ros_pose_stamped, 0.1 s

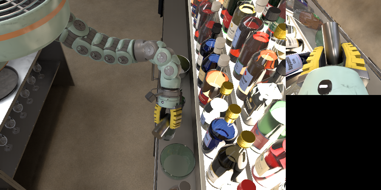R 411 -471 1411, -44 -44 -78, -20 90 -39, 36. Camera 66 -739 2117, 40 46 -79, 76 -65 1
pose: {position: {x: 0.4114, y: -0.4711, z: 1.4107}, orientation: {x: 0.051, y: -0.943, z: 0.220, w: 0.244}}
gripper: {position: 0.0364}

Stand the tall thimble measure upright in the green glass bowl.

pose: {position: {x: 0.4123, y: -0.4826, z: 1.4099}, orientation: {x: 0.004, y: -0.960, z: 0.219, w: 0.177}}
gripper: {position: 0.0275}
